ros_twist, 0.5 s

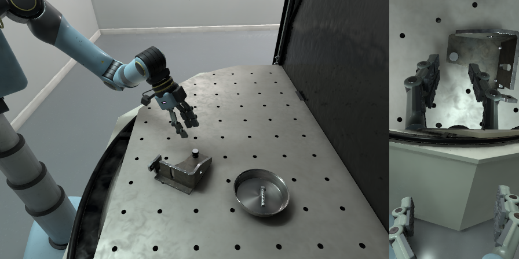R 457 -341 931, 48 81 -34, 88 -47 10, 104. L 531 431 1020, 42 16 -89, 34 -94 0, 44. Camera 956 48 1500, -55 53 -64, 71 71 -2

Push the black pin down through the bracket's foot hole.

finished: true
